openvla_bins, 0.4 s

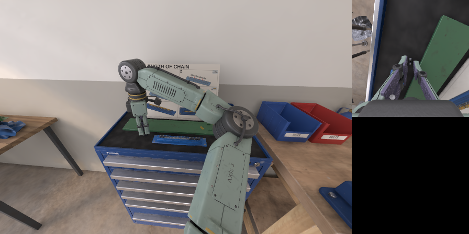R -141 54 519, 0 85 53, -24 -52 82, 14. Base. Head 1 32. Camera 361, 0 -84 -54

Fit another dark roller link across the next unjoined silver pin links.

128 129 129 128 124 125 30 128 128 128 128 128
